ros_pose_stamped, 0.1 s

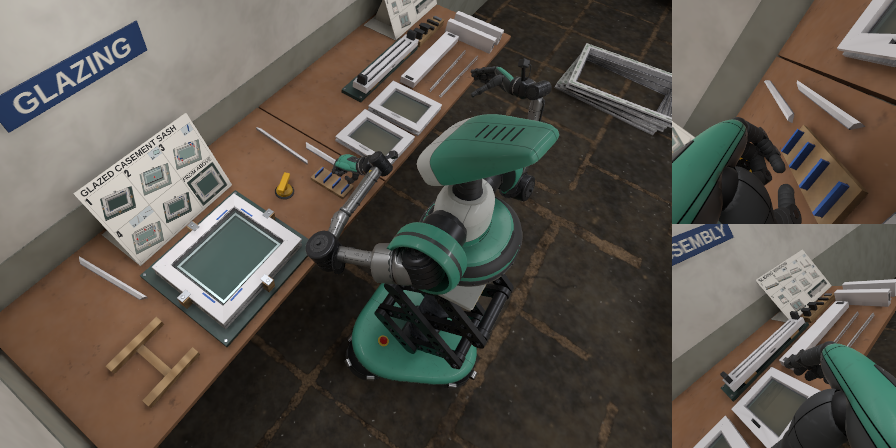R 253 -527 303, 78 35 -52, 41 -91 0, 96, tips 15 -12 123, 21 106 124, 4 106 125, -13 107 122, -28 104 102. L 475 -59 80, 20 17 -96, -96 25 -16, 5, tips 17 -33 106, 18 -61 108, 6 -44 75, -10 -40 66, -21 -39 60. Base. Camera -4 783 1263, 27 -47 -84, -82 -57 5
right_pose: {position: {x: 0.2527, y: -0.5269, z: 0.3030}, orientation: {x: -0.852, y: -0.185, z: -0.479, w: 0.102}}
right_gripper: {position: 0.0960}
right_thumb: {thumb_x: 0.0149, thumb_y: -0.0120, thumb_z: 0.1231}
right_index: {index_x: 0.0211, index_y: 0.1056, index_z: 0.1242}
right_middle: {middle_x: 0.0039, middle_y: 0.1063, middle_z: 0.1253}
right_ring: {ring_x: -0.0126, ring_y: 0.1067, ring_z: 0.1216}
right_little: {little_x: -0.0281, little_y: 0.1044, little_z: 0.1022}
left_pose: {position: {x: 0.4749, y: -0.0593, z: 0.0796}, orientation: {x: -0.612, y: 0.779, z: 0.004, w: 0.134}}
left_gripper: {position: 0.0050}
left_thumb: {thumb_x: 0.0175, thumb_y: -0.0325, thumb_z: 0.1061}
left_index: {index_x: 0.0179, index_y: -0.0614, index_z: 0.1080}
left_middle: {middle_x: 0.0062, middle_y: -0.0436, middle_z: 0.0747}
left_ring: {ring_x: -0.0096, ring_y: -0.0402, ring_z: 0.0662}
left_little: {little_x: -0.0212, little_y: -0.0388, little_z: 0.0599}
base: {forward: 0.0000, left: 0.0000, turn_left: 0.000}

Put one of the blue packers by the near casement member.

right_pose: {position: {x: 0.2527, y: -0.5270, z: 0.3030}, orientation: {x: -0.852, y: -0.185, z: -0.479, w: 0.102}}
left_pose: {position: {x: 0.4749, y: -0.0588, z: 0.0731}, orientation: {x: -0.674, y: 0.730, z: 0.008, w: 0.112}}
left_gripper: {position: 0.0052}
left_thumb: {thumb_x: 0.0175, thumb_y: -0.0324, thumb_z: 0.1061}
left_index: {index_x: 0.0175, index_y: -0.0616, index_z: 0.1080}
left_middle: {middle_x: 0.0061, middle_y: -0.0441, middle_z: 0.0743}
left_ring: {ring_x: -0.0097, ring_y: -0.0407, ring_z: 0.0660}
left_little: {little_x: -0.0209, little_y: -0.0388, little_z: 0.0602}
base: {forward: -0.0002, left: -0.0001, turn_left: 0.000}
